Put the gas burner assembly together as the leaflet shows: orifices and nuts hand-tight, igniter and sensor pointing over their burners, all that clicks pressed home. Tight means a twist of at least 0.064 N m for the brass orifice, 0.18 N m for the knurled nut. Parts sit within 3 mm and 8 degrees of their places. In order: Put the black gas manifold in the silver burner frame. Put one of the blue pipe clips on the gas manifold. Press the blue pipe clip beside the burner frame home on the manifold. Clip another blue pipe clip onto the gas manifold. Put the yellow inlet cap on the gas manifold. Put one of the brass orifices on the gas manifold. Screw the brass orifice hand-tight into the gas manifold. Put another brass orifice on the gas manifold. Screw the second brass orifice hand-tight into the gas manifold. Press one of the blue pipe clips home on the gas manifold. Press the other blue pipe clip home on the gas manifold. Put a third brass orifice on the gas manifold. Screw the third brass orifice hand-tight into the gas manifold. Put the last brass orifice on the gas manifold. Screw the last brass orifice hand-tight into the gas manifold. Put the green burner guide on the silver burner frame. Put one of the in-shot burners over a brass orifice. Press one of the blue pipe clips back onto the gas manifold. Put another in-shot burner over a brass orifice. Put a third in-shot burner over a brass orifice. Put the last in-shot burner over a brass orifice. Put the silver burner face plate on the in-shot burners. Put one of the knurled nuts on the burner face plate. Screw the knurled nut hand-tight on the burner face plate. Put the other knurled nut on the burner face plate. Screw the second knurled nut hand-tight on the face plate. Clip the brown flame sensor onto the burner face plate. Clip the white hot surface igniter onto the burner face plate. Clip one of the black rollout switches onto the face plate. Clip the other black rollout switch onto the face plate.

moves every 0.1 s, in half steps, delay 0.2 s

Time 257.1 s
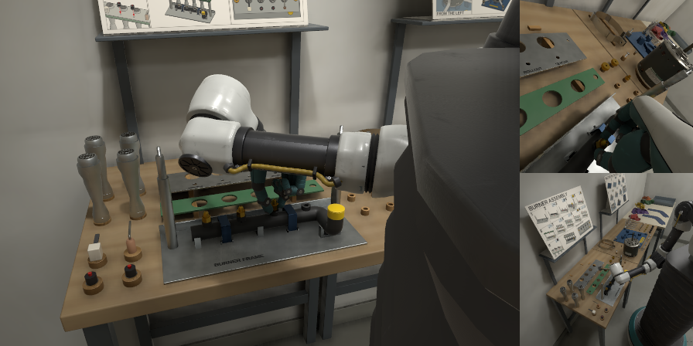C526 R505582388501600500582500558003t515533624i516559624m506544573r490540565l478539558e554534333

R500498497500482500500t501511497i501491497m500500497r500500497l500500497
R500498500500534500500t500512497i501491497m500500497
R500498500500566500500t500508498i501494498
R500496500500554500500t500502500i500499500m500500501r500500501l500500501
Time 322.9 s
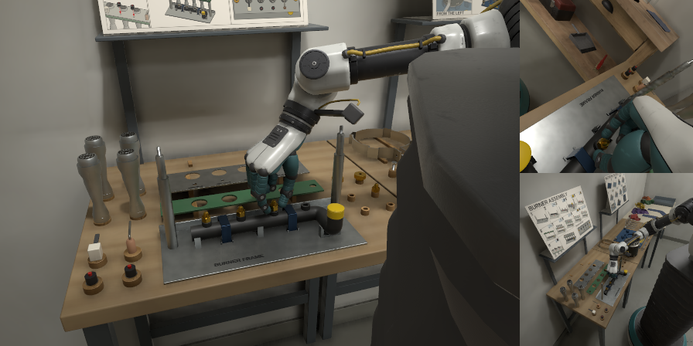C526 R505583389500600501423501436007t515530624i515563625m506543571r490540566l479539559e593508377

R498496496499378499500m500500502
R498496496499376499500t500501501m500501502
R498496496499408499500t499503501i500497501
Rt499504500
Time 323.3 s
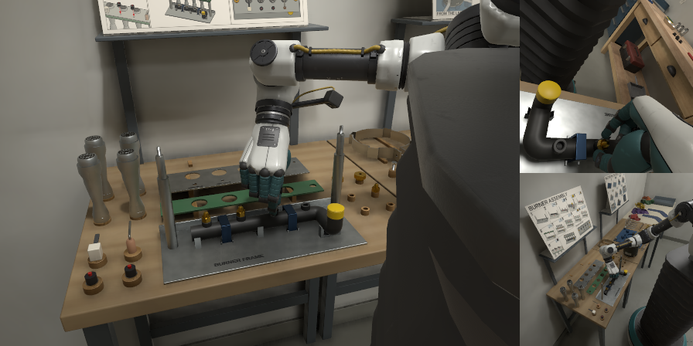C526 R505583388499600501489501401007t515530624i515563625m506543573r490540566l479539559e573517374

R501498499500522497500t500504500i501496500
R503500497501578499500t501505498i501497498m500500499
R503498497501612499500t500502500i500500499m499500500
R503496497500622500500
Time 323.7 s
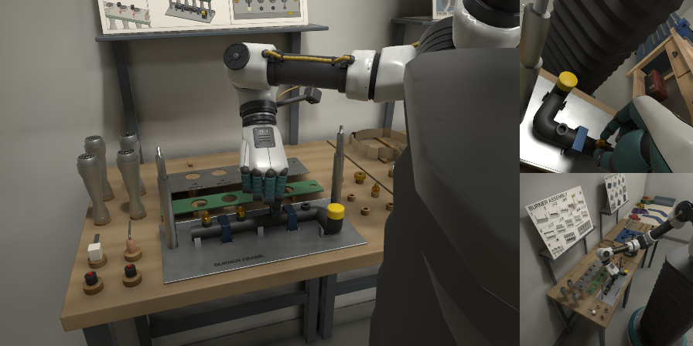C526 R504582388499600500513500401005t515532625i516561626m506544574r490540566l479539559e563521370

R500496497499620501500t502505499i500496499
R498496496500612503500t503510497i501491498m500500497r500500498l500501498
R497496497500604503500t502512496i502488497r500500497l501500497
R497496497500596503500m501500497r500500497l501501497
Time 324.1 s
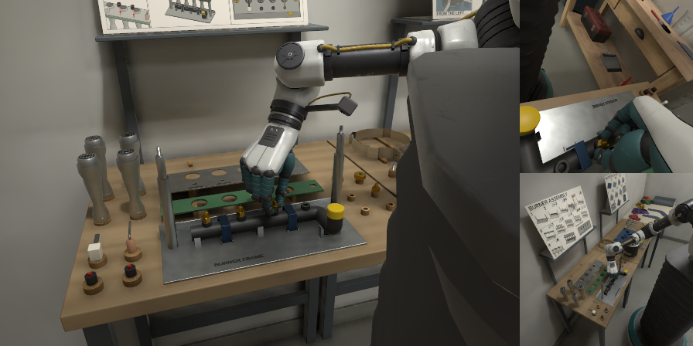C526 R505583389501600501434501425003t514534625i516561625m506544574r490540566l479539559e584512376

R497496497500592503500m501500497r500500497l501501498
R497496497500588503500i501489496m500500497r500500497l501500498
R497496497500588503500m500500497l500500498
R499496499501588501500m500500497r500500497l500500498
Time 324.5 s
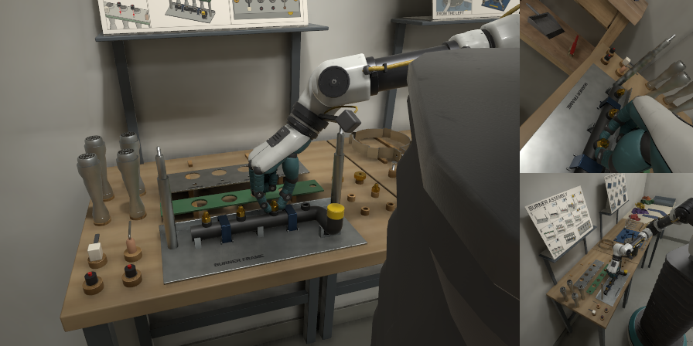C526 R505583389501600500402501480001t514535624i516559625m507544570r490540562l479540556e598509373

R499496499501594501500
R499496499503600500500i502490497m500500497r500501497l500501498
R497496500503608500500
R500496500501616499500m500500497l500501498
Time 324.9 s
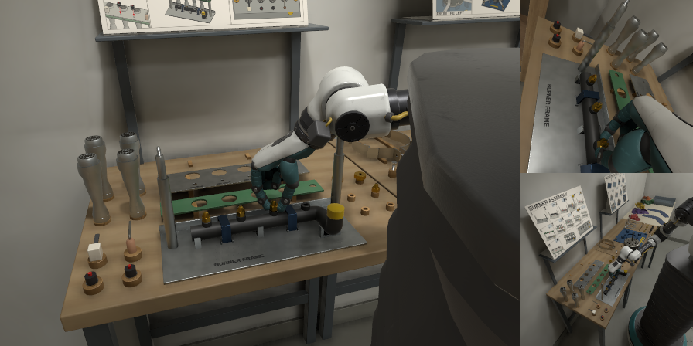C526 R504583389500600499408500539001t514535624i516559625m507544566r490540559l479540553e602518357

R500498500501620499500m500501498r500501499
R500498500501624499500t501509497i500491497
R500498500501624499500t501508498i500492498r500501499
R500496500501622499500t500504499i500496499r500501500
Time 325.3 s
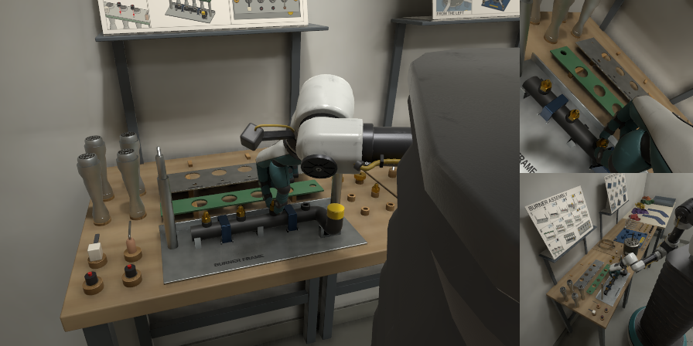C526 R505583389499600500461500592002t515535624i517559625m507545563r490541557l478541551e591530335

R500496500501624499500m500500502r500501501l500500501
R501498499499622499500m500499503r500500502l501499502
R500496497499602499500t500503499i500498499m500500501r500500501l500500501
R500496497500556497500t501501500i499500500m500500498r500500499l500500499
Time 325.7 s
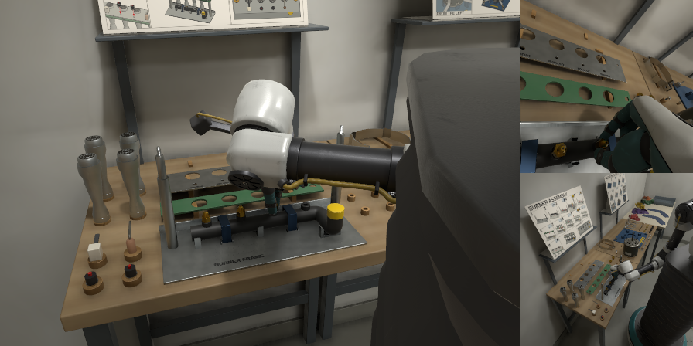C526 R505583389499600500541500591003t514533624i516559625m507545564r490542557l478541552e569535328

Rt501498500i500502500m500500498
R501496499t501496500i500504500m500500499
hold
Rm500500501r500499501l500500501
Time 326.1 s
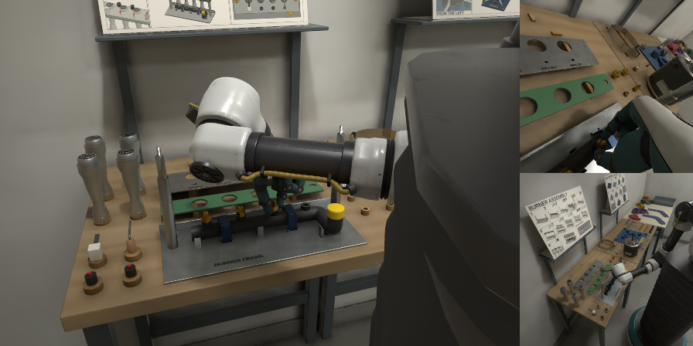C526 R505582389500600500570500571005t514532625i516560625m507545563r490542557l478541551e557535331

Rm500498504r500499504l501499504
R499498499500494500500m500499507l500499503
R499498499500462500500m500500505l501499505
R500498497500424500500t500501500m500500503r500498504
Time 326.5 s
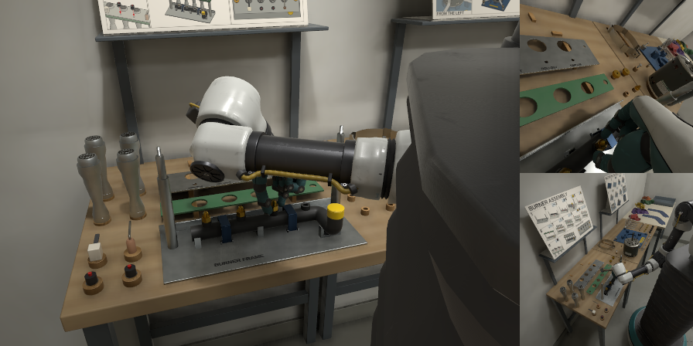C526 R505582389500600500570500571009t515529624i516564625m507543566r490541559l478540554e557535331

R501498499500396500500m499500502l501499504
R501496499501388501500m499500502r500499503l500500502
R500496500501388501500m500500502l500500502
R499496499501388501500m500500502r500501501l500500501
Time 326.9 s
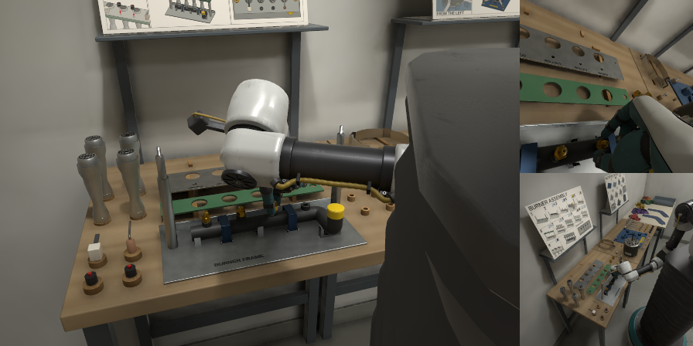C526 R505583389501600500527500596008t515530624i516564625m506543571r491539564l479539558e567536328

R497498497500388500500m500500502r500501501
R497498497499386501500m500500502
R497496497499388501500
R497496497499388501500m500501501
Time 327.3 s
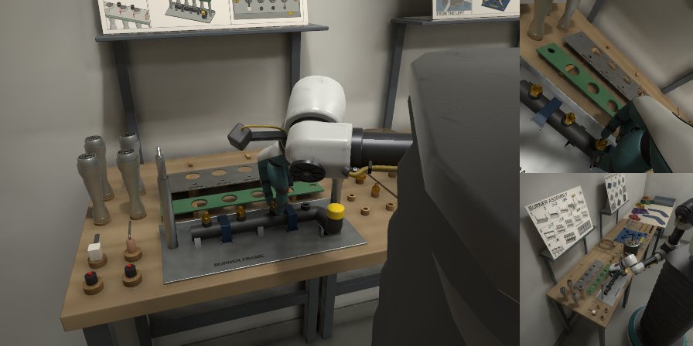C526 R505583389501600500463500593008t515530624i516564625m506543573r491540565l479539560e587532333

R498496496499394501500
R497496497499400501500
R497496497499406501500
R497496497499410501500
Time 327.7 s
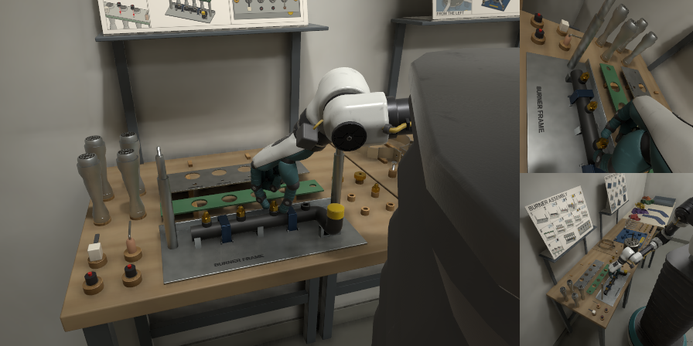C526 R505583389501600501407501537008t515530624i516564625m506544574r491540565l479539560e601521352

R497496497499412501500
R497496497499414501500
R497496497499412499500
R497496497497426500500t500505500i500495500
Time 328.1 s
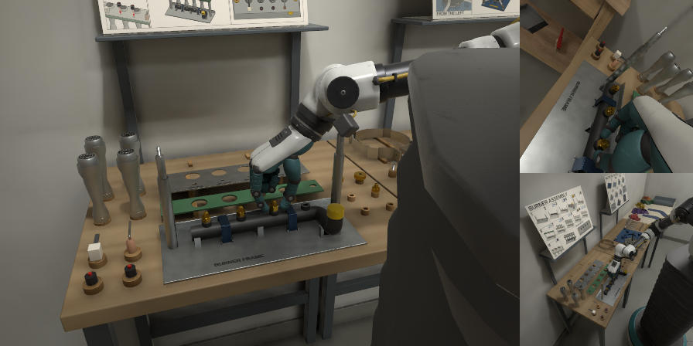C526 R505583388500600501401500485008t515530624i516564625m506544574r491540565l479539560e600510370

R497494497497458500500
R499496499497502500500t501502499i500498499
R499498499500546500500t501506498i501496498m500500498r499500499l500500499
R499498499500574500500t501510497i501493497m500500497r500500497l500500497
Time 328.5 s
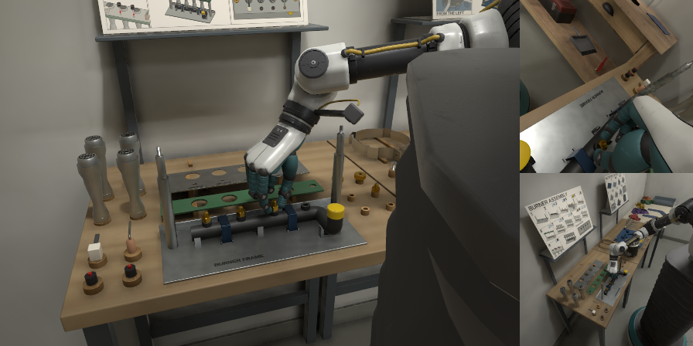C526 R504583388500600500419500442005t515532625i516560626m506544574r491540565l479539560e593508377

R500498497500586500500t500511497i501491497m500500497r500500497l501500497
R499498499500586500500t501510497m500500497r500500497
R499498499501588501500i501491497m500500497r500500497l501501498
R499498499501592501500m500500497l500500498
